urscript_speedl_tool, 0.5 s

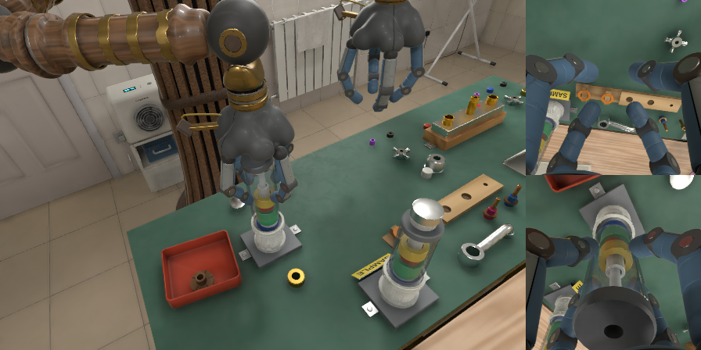R -44 418 432, 1 100 1, 71 -1 70, 51, tips 0 -35 179, 36 0 178, 0 36 179, -35 1 178. L 203 344 605, 0 100 0, 9 0 100, 52, tips 0 36 179, 36 0 179, 0 -35 179, -36 0 179. Base. Camera 601, -7 67 74, 100 10 0

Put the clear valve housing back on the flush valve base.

speedl(in_tool([0.001, 0.005, 0.056, 0.00, 0.00, 0.00]), a=5) # right
rq_move(207) # right
set_thumb([0.000, 0.000, 0.000]) # right
set_index([0.000, 0.000, 0.000]) # right
set_middle([0.000, 0.000, 0.000]) # right
set_ring([0.000, 0.000, 0.000]) # right
speedl(in_tool([0.000, 0.000, 0.000, 0.00, 0.00, 0.00]), a=5) # left
rq_move(188) # left
set_thumb([0.000, 0.000, 0.000]) # left
set_index([0.000, 0.000, 0.000]) # left
set_middle([0.000, 0.000, 0.000]) # left
set_ring([0.000, 0.000, 0.000]) # left
set_base([0.000, 0.000, 0.000])
